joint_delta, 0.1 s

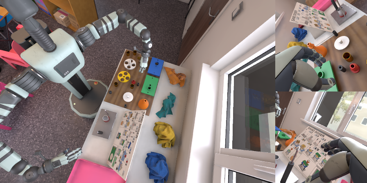R joints 126 75 18 83 -25 -59 -66, 471 -349 977, 2 67 -74, 66 55 51, 81, tips 13 -10 103, 18 89 104, 3 90 105, -11 90 102. L joints 119 80 62 95 62 -30 -117, 434 376 949, -9 -6 -99, -61 79 1, 38, tips 12 -14 104, 20 -64 105, 5 -65 105, -8 -34 55. Torso joints 728. Base. Camera 672 -111 1829, -14 33 -93, 79 60 10

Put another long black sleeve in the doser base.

L530539483438560484383499t500500500i500500500m500500500r500500499 B500500500
